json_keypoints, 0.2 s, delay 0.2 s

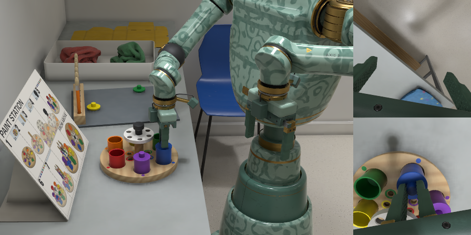R 443 -30 93, 1 -1 -100, 31 95 -1, 16. L 410 370 272, 1 0 -100, 0 100 0, 110. Base. Camera 1136 1109 843, -49 -75 -45, -84 54 1
{"right": {"points": [442.3, -28.1, 213.0, 437.7, -46.8, 93.2, 449.1, -12.5, 92.9]}, "left": {"points": [408.7, 370.3, 392.0, 409.8, 434.9, 271.8, 409.8, 304.9, 272.2]}, "base": [0.0, 0.0, 0.000]}

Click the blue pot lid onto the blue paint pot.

{"right": {"points": [442.3, -28.1, 204.1, 435.7, -52.9, 84.3, 451.1, -6.3, 83.9]}, "left": {"points": [408.5, 370.1, 391.9, 409.6, 434.8, 271.8, 409.5, 304.8, 272.1]}, "base": [0.1, -0.1, 0.000]}
